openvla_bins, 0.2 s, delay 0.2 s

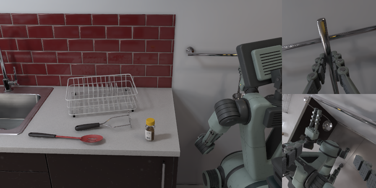R 803 -257 1399, -54 72 44, 81 31 49, 116. L 563 -145 1548, 3 -71 70, 100 2 -3, 15. Camera 765, 0 -89 -45

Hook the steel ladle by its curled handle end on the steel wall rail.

128 128 128 128 128 128 255 128 126 140 131 128 128 0
